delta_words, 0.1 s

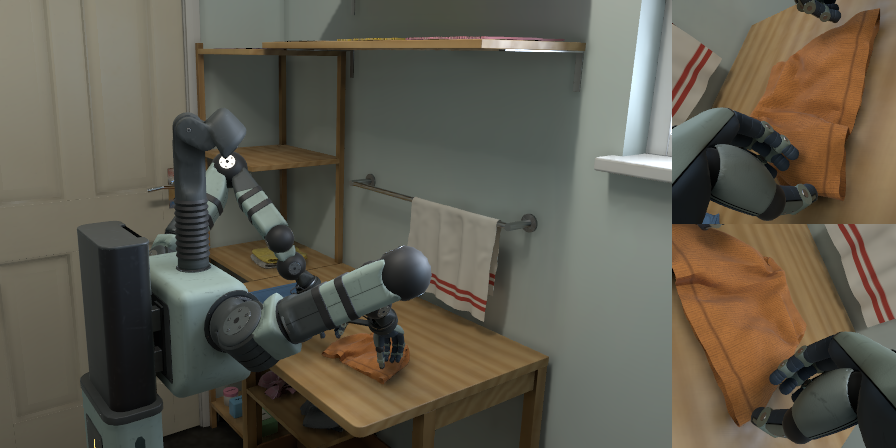R 121 671 1360, 1 100 -2, 44 1 90, 24, tips 13 21 105, 17 57 105, 3 58 105, -11 58 102. L -4 667 1495, -1 100 1, -99 -1 -17, 24, tips 13 -21 105, 18 -58 106, 4 -58 106, -10 -58 102. Base. Camera 726, 0 25 97, 100 -1 0

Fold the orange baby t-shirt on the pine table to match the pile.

R left 4 down 7 away 2 tipaway 0 close 1t500501500i500500500m500500500r500500500 L left 1 down 8 near 6 close 1t500500500i500499500m500499500r500500500
